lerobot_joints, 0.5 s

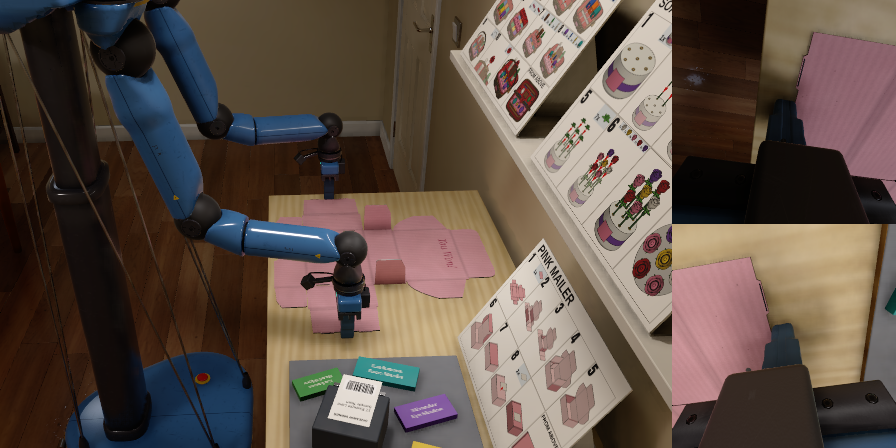R joints 11 11 76 0 -87 -11, 490 -296 12, 0 0 -100, 0 -100 0, 0. L joints 13 11 76 0 -87 -13, 490 311 12, 0 0 -100, 0 -100 0, 0. Torso joints 793. Base. Camera 364 -1469 1049, 7 84 -54, 100 -7 1
{"right_j1.pos": 10.9, "right_j2.pos": 10.6, "right_j3.pos": 76.5, "right_j4.pos": -0.2, "right_j5.pos": -87.1, "right_j6.pos": -10.7, "right_grip.pos": 0, "left_j1.pos": 13.1, "left_j2.pos": 11.1, "left_j3.pos": 75.9, "left_j4.pos": 0.1, "left_j5.pos": -86.9, "left_j6.pos": -13.1, "left_grip.pos": 0, "t1.pos": 793.4, "forward.pos": 0.0, "left.pos": 0.0, "turn_left.pos": 0.0}

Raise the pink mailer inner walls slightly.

{"right_j1.pos": 10.1, "right_j2.pos": 10.3, "right_j3.pos": 77.2, "right_j4.pos": 0.0, "right_j5.pos": -87.7, "right_j6.pos": -10.0, "right_grip.pos": 0, "left_j1.pos": 12.5, "left_j2.pos": 10.9, "left_j3.pos": 76.6, "left_j4.pos": 0.1, "left_j5.pos": -87.4, "left_j6.pos": -12.5, "left_grip.pos": 1, "t1.pos": 793.0, "forward.pos": 0.0, "left.pos": -0.1, "turn_left.pos": 0.0}
